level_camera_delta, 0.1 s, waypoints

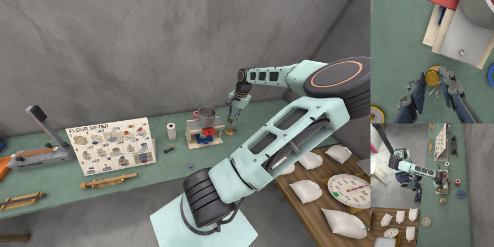R 283 538 542, 0 100 0, -73 0 68, 25. Base. Camera 727, 0 73 69, 100 0 0

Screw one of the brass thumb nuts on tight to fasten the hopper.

R461477516500473501495 B500500500
